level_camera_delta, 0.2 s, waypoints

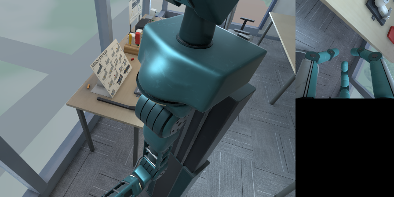R -121 853 -21, -30 82 -49, -95 -19 25, 33, tips 0 -25 152, 22 12 153, -21 12 152. Base. Camera 1024, 5 72 69, 100 -7 0

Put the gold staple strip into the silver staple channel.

R499500500500500500501t500500500i500501500m500500500 B521499463
